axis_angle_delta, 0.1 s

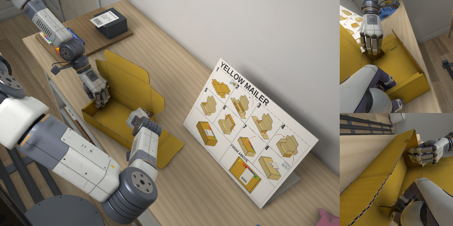R 465 -127 897, 55 14 -82, -26 97 0, 0, tips 15 40 124, 17 52 125, 4 53 125, -12 53 122, -28 50 109. L 374 83 901, -10 -8 -99, -28 96 -5, 5, tips 14 -40 124, 20 -60 126, 4 -60 125, -12 -60 121, -15 -31 68. Base. Camera 72 -798 1907, 38 51 -77, 80 -60 0

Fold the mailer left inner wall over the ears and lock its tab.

right position: -0.8 -0.1 -0.2; rotation: 0.00 0.00 -1.00 1.5; thumb: 0.7 2.5 -1.1; index: 0.3 -1.7 -0.8; middle: 0.1 -0.5 -0.2; ring: 0.1 -0.4 -0.2; little: 0.1 -0.1 -0.1
left position: -0.5 0.2 -0.2; rotation: 0.15 0.19 -0.97 2.1; gripper: 0.0; thumb: 0.1 -0.6 -0.1; index: 0.0 1.1 -0.4; middle: 0.0 0.7 -0.3; ring: 0.0 0.4 -0.1; little: -0.2 -0.3 0.6
base: 0.0 0.0 0.0
